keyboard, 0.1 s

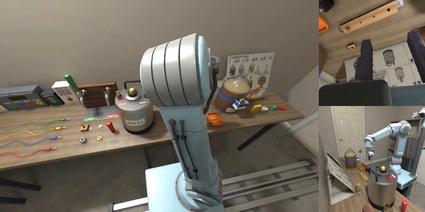R 160 406 435, 0 100 0, -100 0 4, 43. Camera 633, 0 73 68, 100 0 0

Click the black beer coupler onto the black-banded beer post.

> d21 f14 s2 q1
